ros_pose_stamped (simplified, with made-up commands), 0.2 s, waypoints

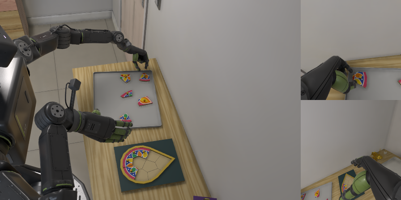R 387 -73 449, 33 65 -68, 87 -50 -6, 96, tips 15 -12 123, 21 106 124, 4 106 125, -13 107 122, -28 104 102. L 549 554 56, 20 -41 -89, -90 -43 0, 14, tips 15 -26 124, 16 -68 126, 6 -44 74, -10 -40 66, -21 -39 59. Base. Camera 390 -673 1264, 12 63 -77, 99 -9 8
right_pose: {position: {x: 0.3872, y: -0.0728, z: 0.4489}, orientation: {x: -0.799, y: -0.450, z: -0.330, w: 0.223}}
right_gripper: {position: 0.0960}
right_thumb: {thumb_x: 0.0149, thumb_y: -0.0120, thumb_z: 0.1231}
right_index: {index_x: 0.0211, index_y: 0.1056, index_z: 0.1242}
right_middle: {middle_x: 0.0039, middle_y: 0.1063, middle_z: 0.1253}
right_ring: {ring_x: -0.0125, ring_y: 0.1067, ring_z: 0.1216}
right_little: {little_x: -0.0282, little_y: 0.1043, little_z: 0.1022}
left_pose: {position: {x: 0.5488, y: 0.5544, z: 0.0564}, orientation: {x: 0.822, y: -0.517, z: 0.201, w: 0.126}}
left_gripper: {position: 0.0142}
left_thumb: {thumb_x: 0.0151, thumb_y: -0.0265, thumb_z: 0.1242}
left_index: {index_x: 0.0156, index_y: -0.0677, index_z: 0.1256}
left_middle: {middle_x: 0.0062, middle_y: -0.0437, middle_z: 0.0739}
left_ring: {ring_x: -0.0099, ring_y: -0.0404, ring_z: 0.0658}
left_little: {little_x: -0.0215, little_y: -0.0391, little_z: 0.0594}
base: {forward: 0.0000, left: 0.0000, turn_left: 0.000}

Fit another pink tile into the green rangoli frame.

right_pose: {position: {x: 0.3874, y: -0.0727, z: 0.4488}, orientation: {x: -0.799, y: -0.450, z: -0.330, w: 0.223}}
left_pose: {position: {x: 0.5482, y: 0.5539, z: 0.0566}, orientation: {x: 0.822, y: -0.518, z: 0.201, w: 0.125}}
left_gripper: {position: 0.0143}
left_thumb: {thumb_x: 0.0152, thumb_y: -0.0264, thumb_z: 0.1242}
left_index: {index_x: 0.0156, index_y: -0.0675, index_z: 0.1255}
left_ring: {ring_x: -0.0100, ring_y: -0.0408, ring_z: 0.0656}
left_little: {little_x: -0.0211, little_y: -0.0394, little_z: 0.0588}
base: {forward: 0.0001, left: 0.0001, turn_left: 0.000}
